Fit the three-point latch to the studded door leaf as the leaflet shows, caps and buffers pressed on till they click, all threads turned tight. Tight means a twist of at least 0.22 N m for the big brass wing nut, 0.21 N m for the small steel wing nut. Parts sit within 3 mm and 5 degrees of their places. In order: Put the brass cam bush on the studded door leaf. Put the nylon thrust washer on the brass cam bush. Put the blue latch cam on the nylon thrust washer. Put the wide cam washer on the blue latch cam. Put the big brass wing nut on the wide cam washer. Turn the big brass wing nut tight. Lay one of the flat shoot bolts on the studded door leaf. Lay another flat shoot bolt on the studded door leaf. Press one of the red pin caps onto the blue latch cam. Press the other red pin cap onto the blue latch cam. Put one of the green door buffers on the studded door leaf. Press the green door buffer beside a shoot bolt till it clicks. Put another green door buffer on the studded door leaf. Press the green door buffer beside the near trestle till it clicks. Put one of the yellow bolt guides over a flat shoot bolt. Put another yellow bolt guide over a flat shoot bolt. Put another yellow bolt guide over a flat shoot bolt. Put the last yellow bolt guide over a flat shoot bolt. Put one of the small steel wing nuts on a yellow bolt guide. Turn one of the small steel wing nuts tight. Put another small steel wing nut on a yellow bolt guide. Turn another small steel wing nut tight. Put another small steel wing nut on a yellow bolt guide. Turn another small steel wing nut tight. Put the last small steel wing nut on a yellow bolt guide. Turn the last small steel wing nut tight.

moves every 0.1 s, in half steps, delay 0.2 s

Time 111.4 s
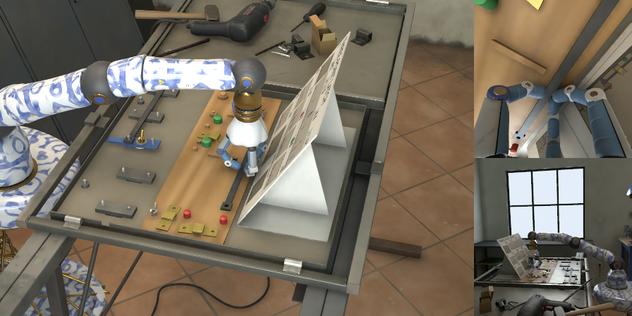C538 R505775604500600499596500474008t500479633i506505633m494505633e427728618

R498472502t500507496i493495495m507495494e529556527
Ri493495494m508494494
Rt500508495i492494493m508494493
Rt500509495m509494493
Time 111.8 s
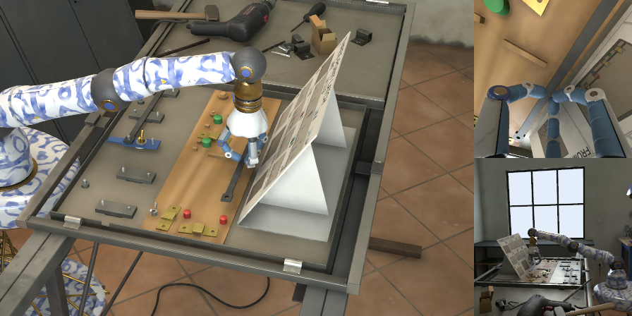C538 R505769604500600499596500474008t500479634i506505632m494505633e432736622

R498498500i491494493m510493492
Rt500509494i491494492
hold
Re504512506
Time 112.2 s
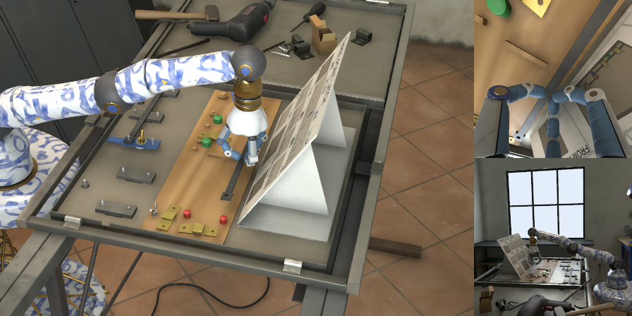C538 R505769604500600499596500474007t500479634i506504632m494504633e432737623

R500500500
Re513524511
hold
R500498502
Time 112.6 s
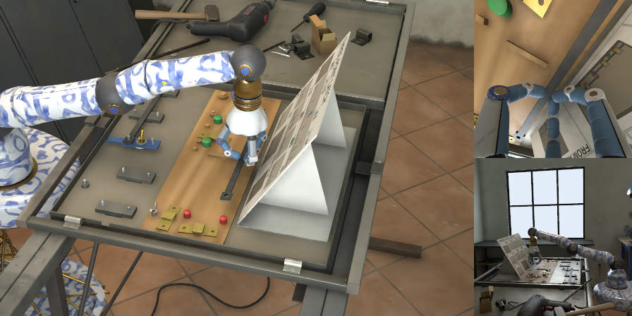C538 R505769604500600499596500474007t500479634i506504632m494504633e434739624

hold
hold
hold
hold
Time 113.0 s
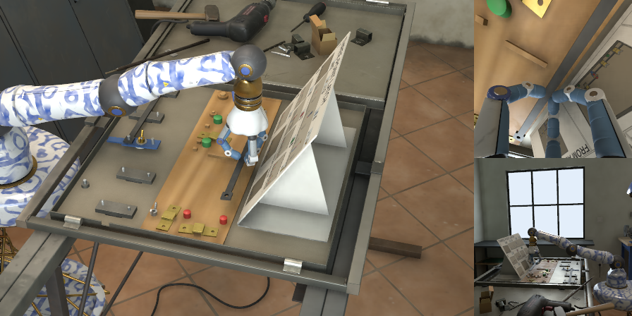C538 R505768604500600499596500474007t500479634i506504632m494504633e434740624

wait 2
R502494500e500498502
R504490502498498498500e496480498
R504484504e482458491
R498484504498498500500e469440485
R490480502e461426484
